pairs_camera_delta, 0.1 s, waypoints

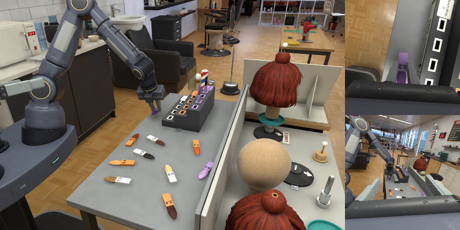R -323 -68 560, 62 -32 72, 77 5 -64, 110. L -73 -30 1140, 18 67 72, 97 2 -25, 21. Base. Camera 559, -2 -88 -48

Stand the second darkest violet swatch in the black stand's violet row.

R: position x=+1 y=+0 z=+0 | L: position x=+11 y=-16 z=-8 rotation rx=-7.2 ry=-3.2 rz=-5.4 grip=-20 | base forward=+0 left=+0 turn_left=+0.0
